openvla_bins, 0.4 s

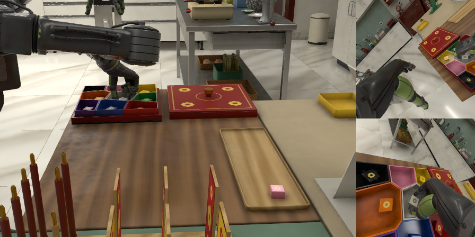R -179 -63 1432, 1 93 37, 64 -29 72, 19, tips 15 23 124, 15 71 126, 6 43 73, -10 41 65, -22 40 58. L -262 -380 1560, 1 93 37, -100 0 4, 96, tips 15 12 123, 21 -106 124, 4 -106 125, -13 -107 122, -28 -104 102. Base. Camera 495, -1 -93 -37

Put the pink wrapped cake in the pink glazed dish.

131 107 115 128 130 129 65 128 125 128 128 131 128 128 128 129 128 128 128 129 127 129 128 128 128 128 128 128 255 128 128 128 128 128 128 128 128 128 128 128 128 128 128 128 128 128 128
